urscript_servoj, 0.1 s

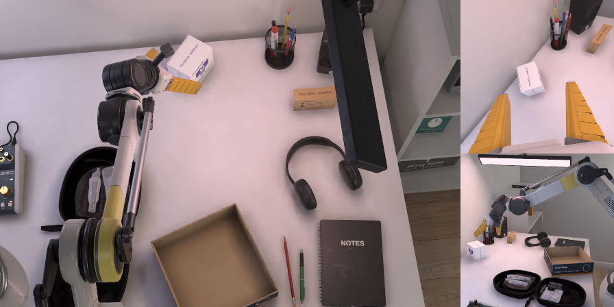R joints -41 45 118 -21 59 47, 685 468 172, 58 11 -80, 4 -99 -10, 111. Torso joints 28. Camera 209 -184 1553, 27 27 -93, 65 -76 -4
servoj([-0.7190, 0.7786, 2.0549, -0.3632, 1.0371, 0.8132])
rq_move(0)
set_torso([0.028])

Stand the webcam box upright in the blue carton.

servoj([-0.7569, 0.8993, 2.0939, -0.4948, 0.9751, 0.7936])
